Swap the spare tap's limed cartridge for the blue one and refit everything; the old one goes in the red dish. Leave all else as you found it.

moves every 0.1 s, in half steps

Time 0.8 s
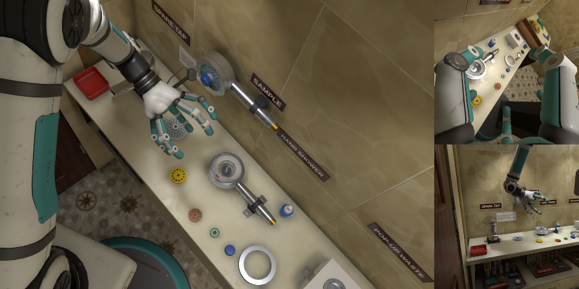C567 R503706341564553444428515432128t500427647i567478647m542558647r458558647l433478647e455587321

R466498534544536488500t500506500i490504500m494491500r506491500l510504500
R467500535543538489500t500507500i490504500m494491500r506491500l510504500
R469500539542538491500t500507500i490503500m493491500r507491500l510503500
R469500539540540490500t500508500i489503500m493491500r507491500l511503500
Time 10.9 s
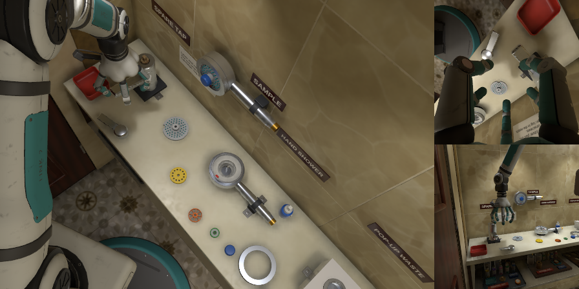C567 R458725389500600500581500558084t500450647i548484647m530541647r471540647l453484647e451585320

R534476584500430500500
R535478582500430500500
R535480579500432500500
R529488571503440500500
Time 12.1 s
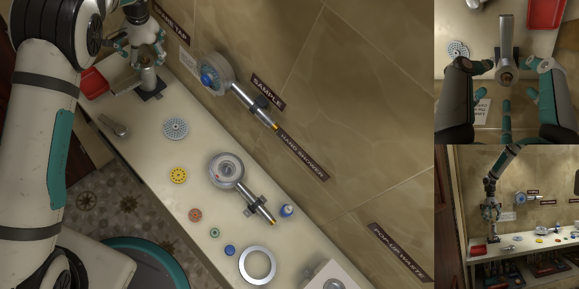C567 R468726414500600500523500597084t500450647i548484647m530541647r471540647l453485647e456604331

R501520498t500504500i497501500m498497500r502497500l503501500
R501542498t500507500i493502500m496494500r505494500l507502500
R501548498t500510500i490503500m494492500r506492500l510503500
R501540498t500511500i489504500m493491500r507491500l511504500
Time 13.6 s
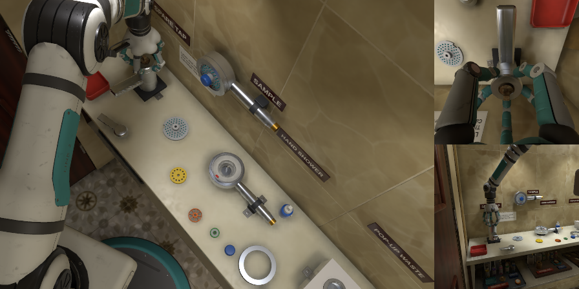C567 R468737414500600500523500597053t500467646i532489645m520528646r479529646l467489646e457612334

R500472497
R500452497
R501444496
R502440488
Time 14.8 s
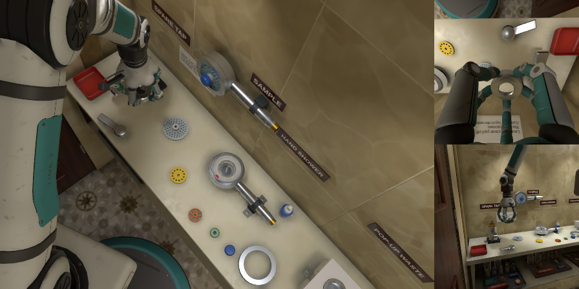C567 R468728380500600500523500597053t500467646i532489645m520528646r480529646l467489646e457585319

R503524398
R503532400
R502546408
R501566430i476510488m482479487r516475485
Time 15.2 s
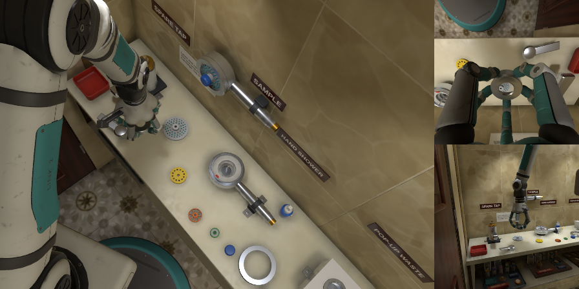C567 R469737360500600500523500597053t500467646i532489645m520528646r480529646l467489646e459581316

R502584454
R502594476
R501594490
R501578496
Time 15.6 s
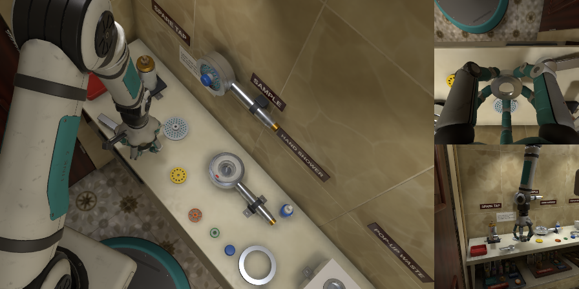C567 R469757355500600500523500597053t500467646i532490645m520528646r479528646l467489646e462595325

R500556497
R501538498
R501526498
R501512498
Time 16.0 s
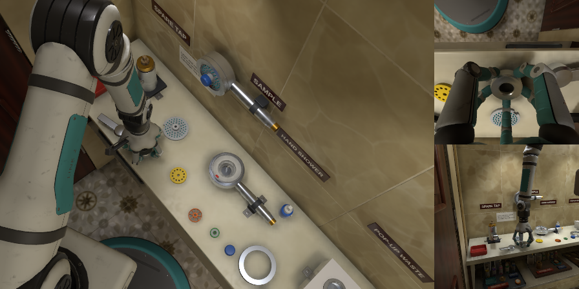C567 R469766356500600500523500597053t500467646i532490645m520528646r479528646l467489646e463604330

hold
hold
Rt500514494i482506492m487483491r514481490l521509491
R500500497t500505499i493502498m495494498r505493498l507503498
Rt500499500i500500501m500500501r499500500l500499500
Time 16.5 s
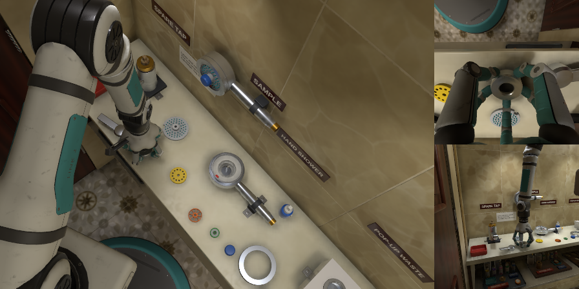C567 R469766356500600500523500597053t500466646i532490646m520528646r479529647l467489646e463604330

Ri501500500m500501500
Rt500499500r500500499l500500499
Ri501500499m500500499l500500499
Rt500497500i502499500m502502500r499502500l498500500
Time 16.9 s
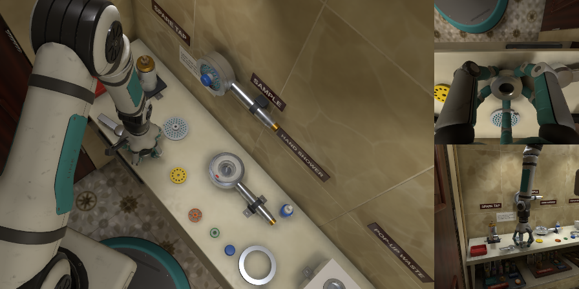C567 R469766356500600500523500597057t500464646i534489646m521530646r478530646l465488646e463604330

R503496497t500493500i507498500m505506500r496506500l493498500
R501474498t500489500i510497501m506508500r494509500l490498501
R501448498t500492500m505506500r496506500l493498500
R502420501500504500500l496499500
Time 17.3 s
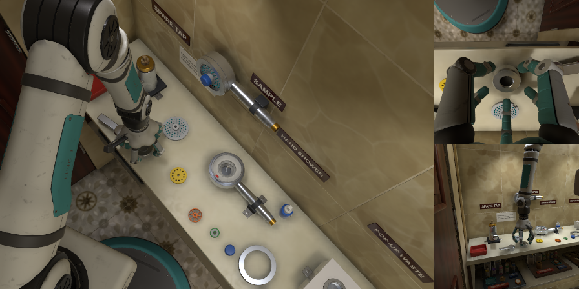C567 R469758356500600500523500597076t500454646i543486646m527537646r473538646l457486646e463600328

R500402506500510500500i502499500
R500400521500528500500
R500406537500546500500
R500424550500560500500
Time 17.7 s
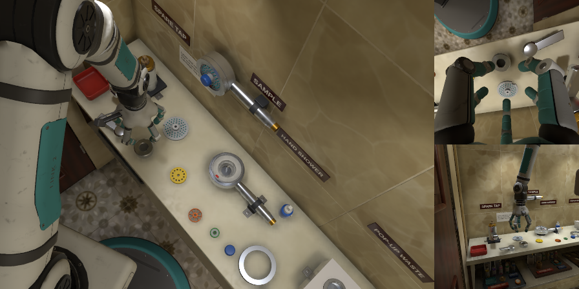C567 R469737362500600501548499588077t500453646i544486646m527538646r473538646l456486646e460584318

R499442557500570500500
R499458560499574502500
R499468560500574500500
R501476558500574500500
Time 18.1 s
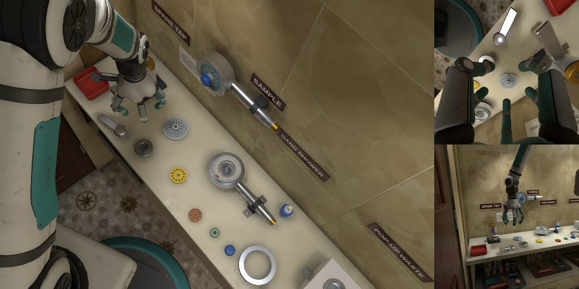C567 R468729375500600500587500549077t500453646i544486646m527538646r473538646l456486646e458582317

R499480557502574501500
R499484557502574501500
R501484558500574500500
R501484558500574500500
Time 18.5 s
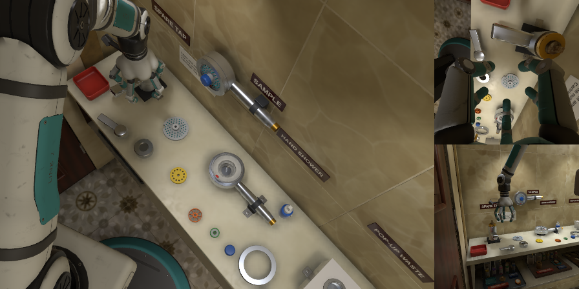C567 R468725389500600499600500495077t500453646i544486646m527538646r473538646l456486646e457587321

R499482557501574498500
R499482557501574498500
R501482558502574501500
R501484558502574501500
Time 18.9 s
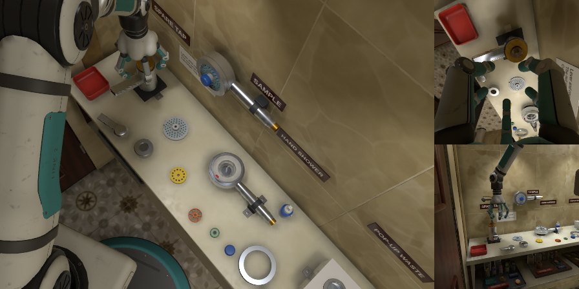C567 R468722402500600500581500442077t500453646i544486646m527538646r473538646l456486646e457592325

R500486555500570500500
R498490548501562498500
R499496538503550500500
R501512524502534501500
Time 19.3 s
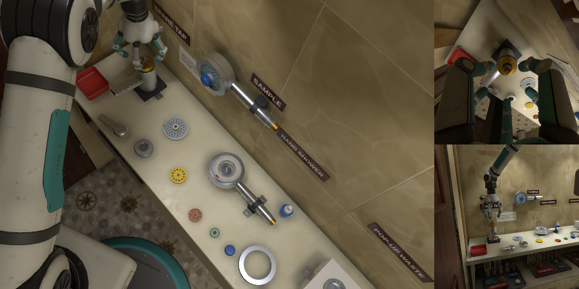C567 R468721413500600500550500413077t500453646i544486646m527538646r473538646l456486646e456599329

R502526513500520500500
R502518504
R500504500
hold
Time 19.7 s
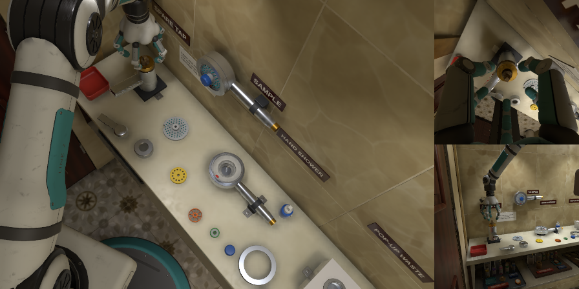C567 R468725414500600500544500410077t500453646i544486646m527538646r473538646l456486646e456604331

hold
hold
R503524497500502500500t500501500i499500500m499499500r501499500l501500500
R503548497t500504500i495501500m497496500r503496500l504501500
R501556498t500508500i492503500m495494500r505493500l508502500
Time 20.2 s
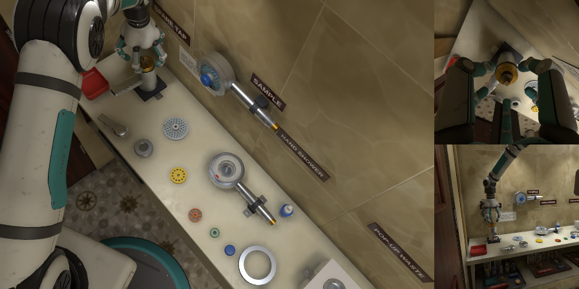C567 R468730414500600499544499410075t500455646i543486646m527537646r473537646l457486646e457607332

R503546500t500510500i490503500m494492500r506492500l510503500
R501526498t500511500i489504500m494491500r507491500l511504500
Rt500511500i489504500m494491500r507491500l511504500
R501498496t500511500i489504500m493491500r507490500l511504500
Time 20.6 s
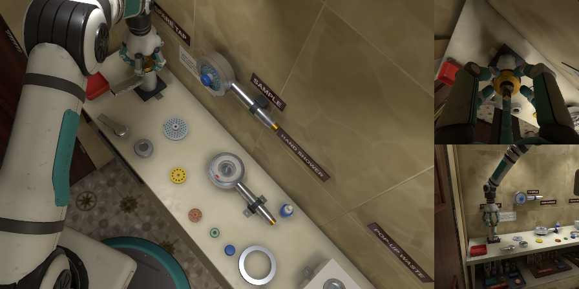C567 R468737415500600500544499410050t500468646i531490647m520527646r481527647l469490646e457612334

R501498496t500501499i497501499m498498499r502498499l502501499
Rt500509495i485505492m492489493r508488493l513504493
Rt500518490i474508485m485479486r515479485l525508486
Rt500522488i469510481m482476483r518475482l529510482
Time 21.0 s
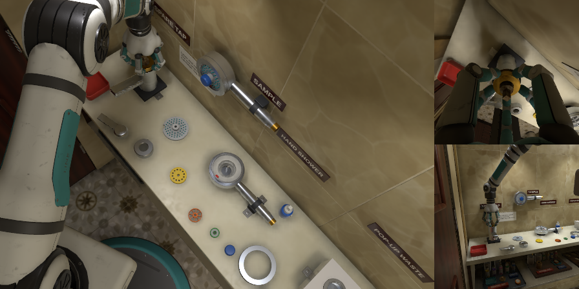C567 R468737414500600500544500410045t500469646i529490646m518524645r482524646l471490646e457612334

Rm483477484l529509483
Rt500521489
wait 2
R501496496502492501500
R501494496502456501500
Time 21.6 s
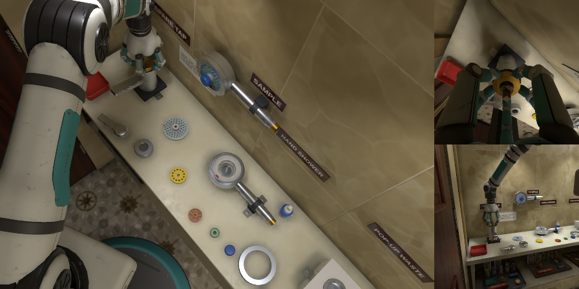C567 R468737414500600500550500413044t500470645i529491646m518524645r483524646l471491645e457612334

R500494497500418500500
R500494497500400500500
R500494497500396500500
R500494497500398500500
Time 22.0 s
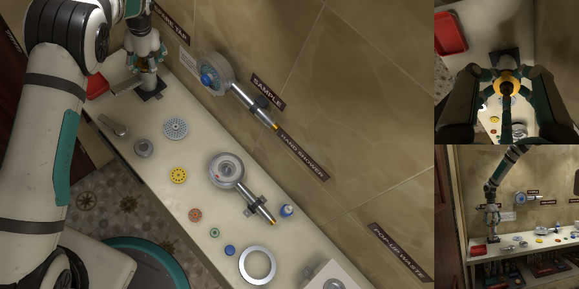C567 R468737414500600500595500470044t500470645i529491646m518524645r483524646l471491645e457612334

R500494497500398500500
R501494496500398500500
R501492496500398500500
R501492496500396500500
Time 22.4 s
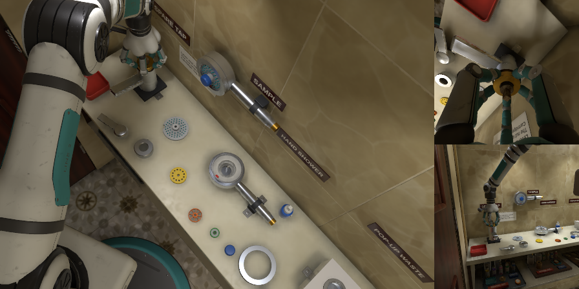C567 R468737414500600500589500545044t500470645i529491646m518524645r483524646l471491645e457612334

R501492496500396500500i470508483m484477485l529507484
R500492497500398500500
R500492497500398500500
R501492496500398500500
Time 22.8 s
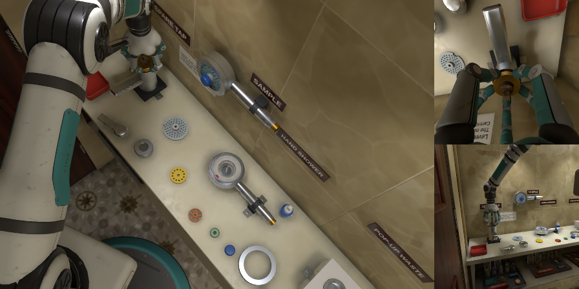C567 R468737415500600500531500595044t500470645i529491646m518524645r483524646l471490645e457612334

R501490496500398500500
R501490496500398500500
R501490496500396500500
R501490496500396500500
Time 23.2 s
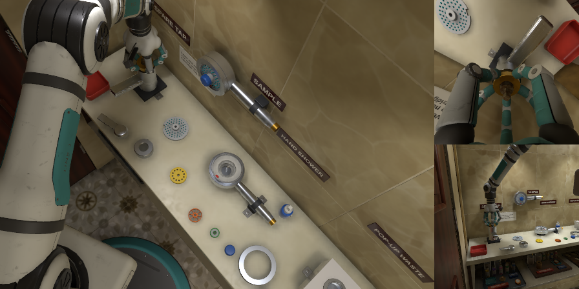C567 R468737415500600500455500589044t500470645i528491646m517524645r482524646l471490646e457611334

R501490496500398500500
R501490496500398500500
R501490496500398500500
R501488496500398500500
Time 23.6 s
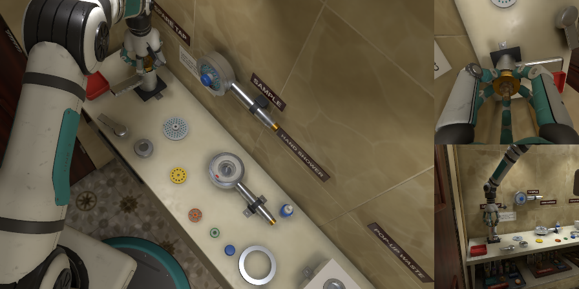C567 R468737414500600500405500532044t500470645i528491646m517524645r482524646l471490646e457611334

R501488496500398500500m485476485r517476483l529509483
R501488496500396500500
R501488496500396500500
R501488496500400500500
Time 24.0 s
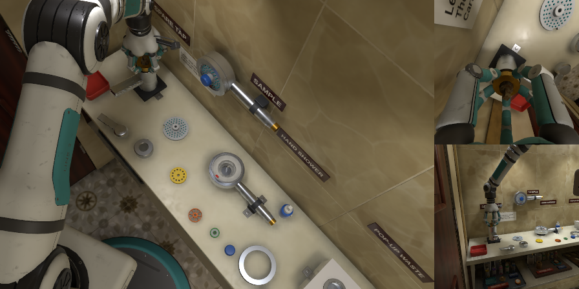C567 R468737414500600500410500456044t500469645i528491646m517524645r482524646l471490646e457611334

R501488496500434500500
R501488496500474500500
hold
Rm486477486r518477484
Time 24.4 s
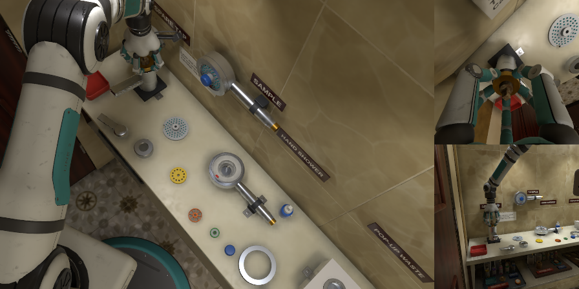C567 R468737414500600500421500438044t500469645i528490646m517524645r482524646l471490646e457611334

Rt500519492i474507486m488480489r515480487l525508487
R501490496t500508497i489503495m495491496r507491495l511503495
R501494496t500499500i500501500m499500500r499500500l500500501
Ri501500500m500501500l499500500
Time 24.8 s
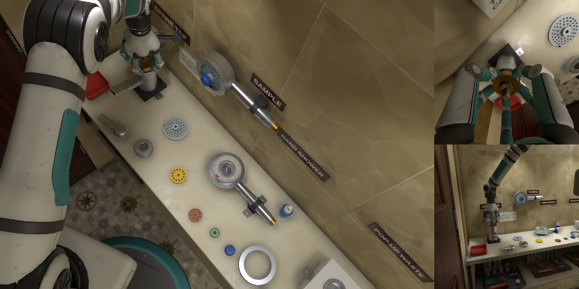C567 R468736414500600500421500438047t500467646i530490646m518525646r481525646l469489647e457611334

Rr500501500
Rt500500499i500500499m501501499
R501498498500504500500t500499499i502500499m501502499r499502499l500500499
R501498498500536500500t500498499m502502499l499499499
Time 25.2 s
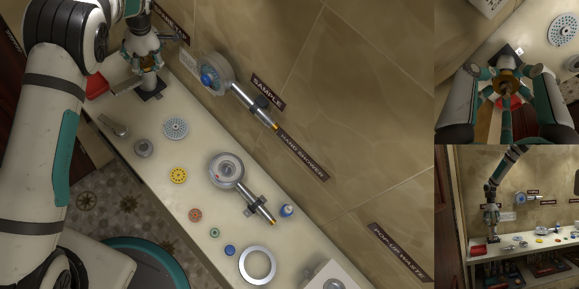C567 R468736414500600500418500442050t500466645i531490646m519526645r480526646l468489646e457611334

R501498498500576500500m501501500
R503498497500596500500t500500501m501501501
R501498496501602498500t500500501i503499501m501502501r499502501l498500500
R500498497501602498500t500499501m502502501r499502501l498500501
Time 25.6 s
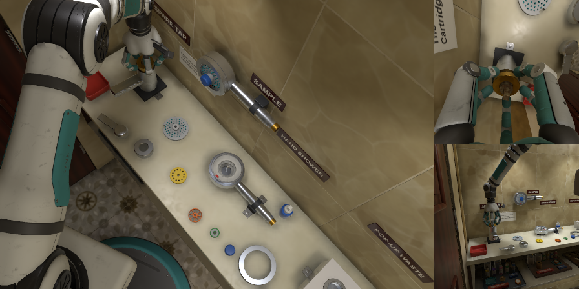C567 R468736414501600500401501511053t500465646i533489646m520528645r479528646l466489646e457611334

R500496497502602501500r499502501
R501496498502602501500
R503496497500602500500t500499500m501501500
R500498497500602500500i501500500
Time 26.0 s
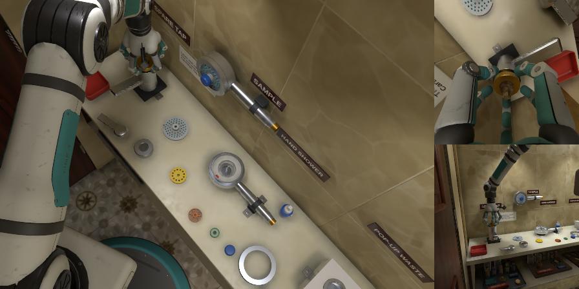C567 R468736414500600500437500578056t500464646i534489646m522529646r479529646l465488647e457611334

R500498497500604500500m500501500r500501500
R500498497500604500500m500501501
R503498497502602501500
R503498497502602501500
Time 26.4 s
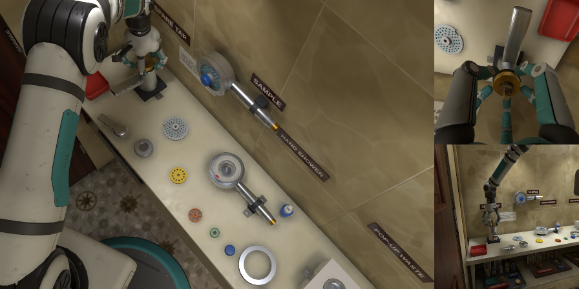C567 R468736414500600500510500599058t500463646i535489646m522530647r479530646l465488647e457611334

R503496497500602500500
R500496497500602500500
R500498497500602500500
R500498497502602501500
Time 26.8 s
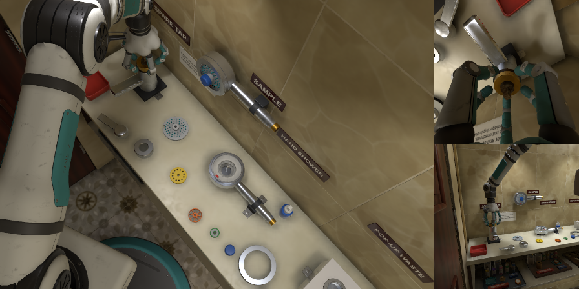C567 R468736414500600500577500564058t500463646i535489646m522530647r479530646l465488647e457611334

R501498498502602501500
R503496497500602500500
R501496496500602500500
R500498497500602500500
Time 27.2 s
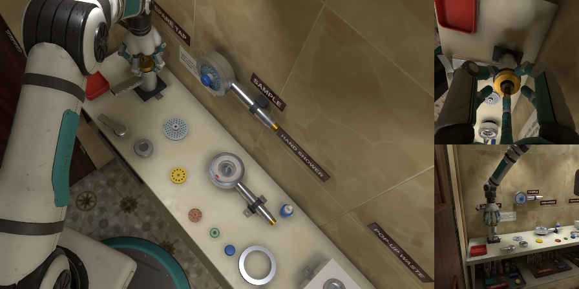C567 R468736414500600500600500491058t500463646i535489646m522530647r479530646l465488647e457611334

R500498497500602500500
R501498498500602500500
R501498498502602501500
R501498496502602501500
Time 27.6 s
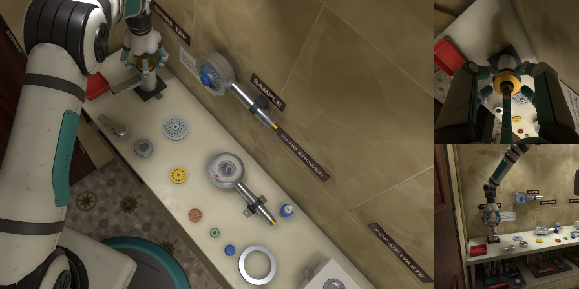C567 R468736414500600500565500424058t500463646i535489646m522530647r479530646l465488647e457612334

R501496496500576500500
R501496498500534500500
hold
hold
hold
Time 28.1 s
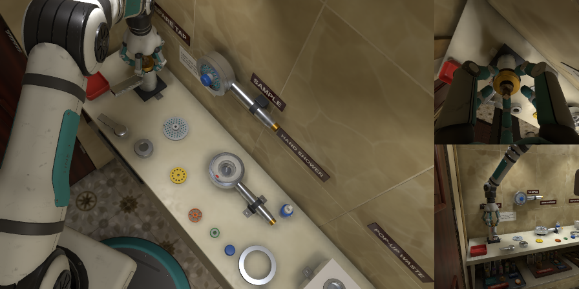C567 R468736414500600500544500410058t500463646i535489646m522530647r479530646l465488647e457611334

hold
R501498496
hold
R501498496
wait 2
Rm500499500
R500498497t500503500i497501500m498496500r502497500l503501500
Rt500506500i493502500m496494500r504495500l507502500
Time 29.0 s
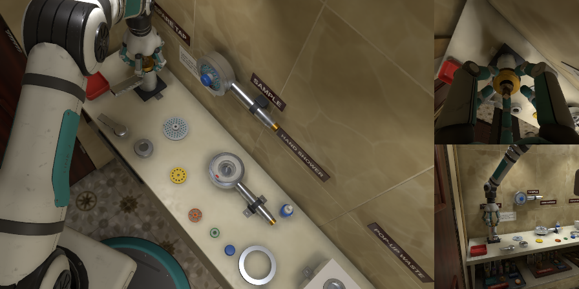C567 R468736414500600500544500410054t500465646i534489646m521528647r480529646l467489647e457611334

Rt500509500i491503500m494492500r505492500l510503500
Rt500510500m496496500r506492500l507502500
R501500496t500498500i501499500m499500500r501499501l500500499
R501500496500494500500t500506497i490503496m494491495r505494496l509503496
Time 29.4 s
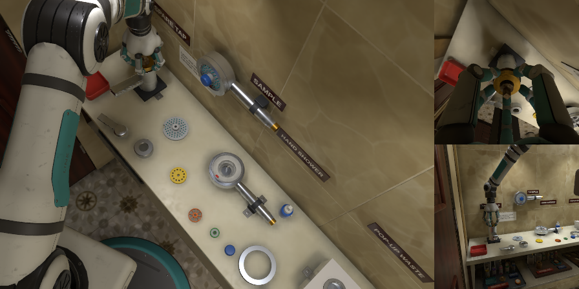C567 R468736414500600500545500411047t500467647i532490648m518526648r482525648l471490647e457611334

R501500496500458500500t500513494i481506492m489483491r510486492l517506492
R501498496500418500500t500518491i475508487m486479487r513482488l523508488
R501496496500400500500t500517492i476508488m486480488l522508489
R500496497500398500500
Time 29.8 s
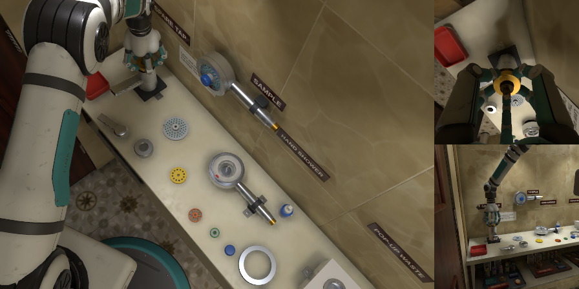C567 R468737414500600500588500452044t500469646i530490647m517525647r483523646l472491646e457611334

R500496497500398500500
R500496497500398500500m487479488
R500494497500396500500
R500494497500396500500
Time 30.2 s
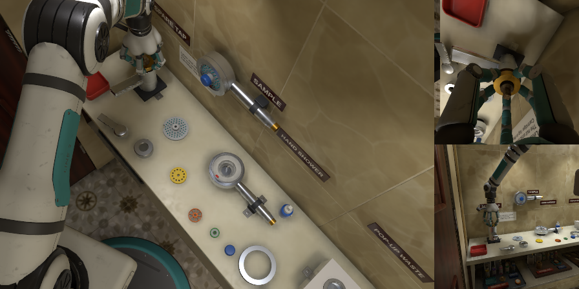C567 R468736414500600500596500528044t500469646i530491647m517525647r483524646l472491646e457611334

R498494496500398500500
R500494494500398500500
R500494494500398500500i476507488m488478488r514483489
R500494494500398500500
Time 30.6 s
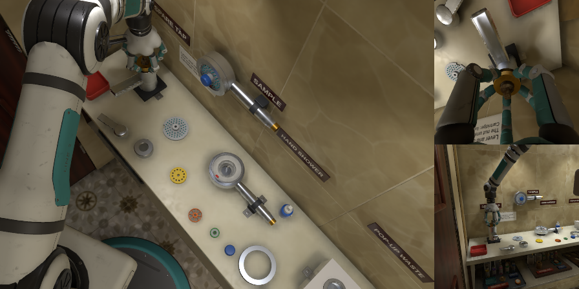C567 R468736414500600500549500587044t500470646i530491647m517525647r483524646l472492646e457611333

R500492494500396500500
R500492494500396500500
R500492494500398500500
R500492494500398500500
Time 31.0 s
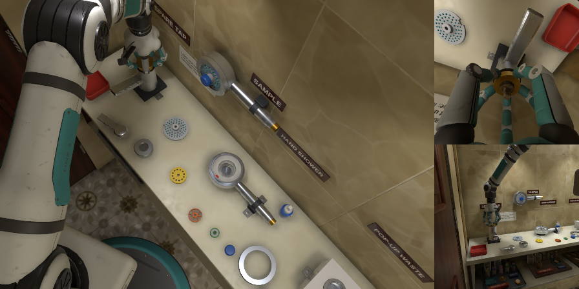C567 R468736415500600501474499596044t500470646i530491646m517525647r483524646l472492646e457611333

R500492494500398500500m488478488r514481488l522505489
R500492494498398499500
R498492493498398499500
R498490493500396500500
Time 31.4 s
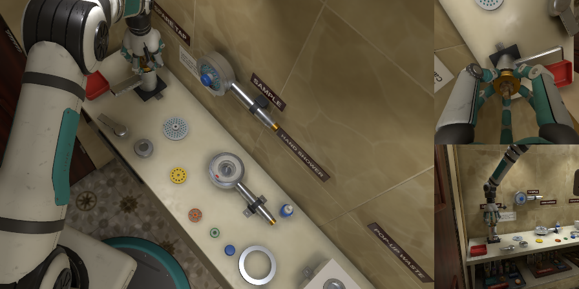C567 R468736415500600500413500550044t500470646i530491646m517525647r482524646l472491646e457611333

R501490493500396500500
R501490493500398500500i477507489m490477488r515482488l522507489
R501490493500398500500
R501490493500398500500
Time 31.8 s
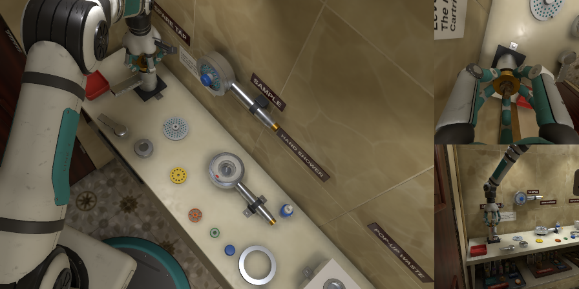C567 R468736415500600501403500475044t500469646i529491646m517525647r482524646l472491646e457611333

R501490493498400499500
R502490494498432499500
R502490494500474500500
hold
